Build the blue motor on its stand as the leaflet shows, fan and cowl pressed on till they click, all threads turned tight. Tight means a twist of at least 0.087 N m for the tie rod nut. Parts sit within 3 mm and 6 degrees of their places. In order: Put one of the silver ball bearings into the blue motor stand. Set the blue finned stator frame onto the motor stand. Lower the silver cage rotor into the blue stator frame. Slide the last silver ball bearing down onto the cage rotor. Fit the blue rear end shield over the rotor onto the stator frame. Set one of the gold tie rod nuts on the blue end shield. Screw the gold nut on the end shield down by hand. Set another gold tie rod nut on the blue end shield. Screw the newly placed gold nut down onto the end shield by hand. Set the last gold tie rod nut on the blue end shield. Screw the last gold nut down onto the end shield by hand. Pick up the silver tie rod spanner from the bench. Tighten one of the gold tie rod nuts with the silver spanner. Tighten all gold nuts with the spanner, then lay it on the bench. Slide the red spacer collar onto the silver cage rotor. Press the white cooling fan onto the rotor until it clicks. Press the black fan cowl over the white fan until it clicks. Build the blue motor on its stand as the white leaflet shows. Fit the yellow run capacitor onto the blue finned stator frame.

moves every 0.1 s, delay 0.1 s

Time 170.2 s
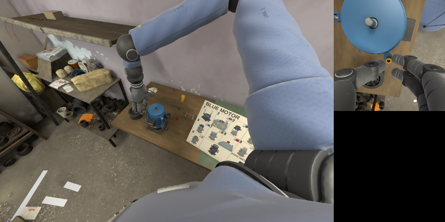C549 R465637366499600501465501406010t500482677i515515677m485515678e564510383 E480549

R499499499
R498499499500500499500
hold
hold
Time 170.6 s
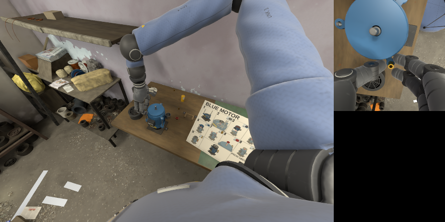C549 R465637366500600500466500406011t500482676i515516678m485515678e563510383 E480549

R499498502
R497498508500500499500
R496499507
R497499502
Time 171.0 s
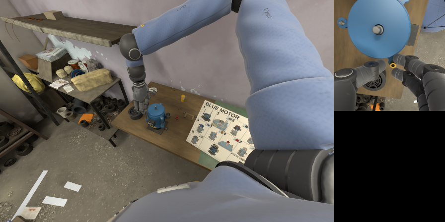C549 R465637368501600500466500406012t500482676i515518679m485515678e562510383 E480549

R496499499500500500500
R494499498i500496499
R492499498
R492499500i500495498
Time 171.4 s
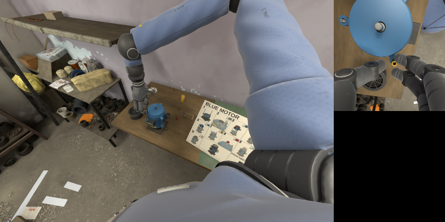C549 R463637368501600500466500406013t500482676i515519679m485515678e560510383 E480549

R493498501
R494498502i500493498
R495498504
R496499505i500492497
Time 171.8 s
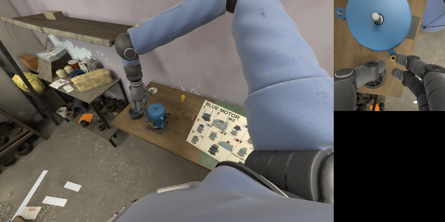C549 R461637369501600500466500406013t500482676i515520679m485515678e559510384 E480549

R498499505i500491497
R500499506i500490497
R497498506i500490497
R493499504i500488496
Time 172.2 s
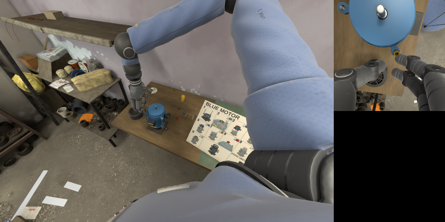C549 R460637371501600499465500406013t500482676i515520679m485515678e558511384 E480549

R494499493e493499500
R498498479i500501500e496497499
R509498479i500505502e507498499
R521499490i500506502
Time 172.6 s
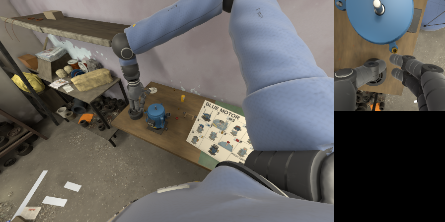C549 R459637367501600500466500406008t500482676i515511676m485515678e557509383 E480549

R520499502
R508499508i500502501
R498499507
hold
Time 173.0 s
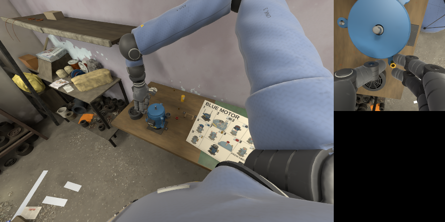C549 R464637368501600500466500406012t500482677i515518679m485515678e562510383 E480549

R495499499
R494499498
R492499498i500496498
R492499499i500495498
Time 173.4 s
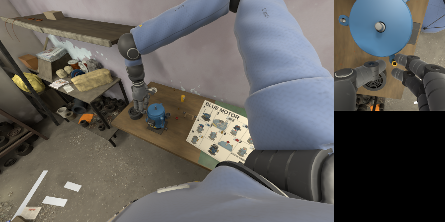C549 R463637368501600500466500406013t500482677i515519679m485515678e560510383 E480549

R492499501i500494498
R493498503i500493498
R495498504
R497498504i500492497
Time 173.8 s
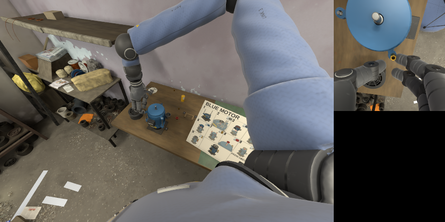C549 R461637369501600500466500406013t500482677i515520679m485515678e559510384 E480549

R498498505i500491497
R499499506i500490497
R497499505i500489496
R493499504i500488496
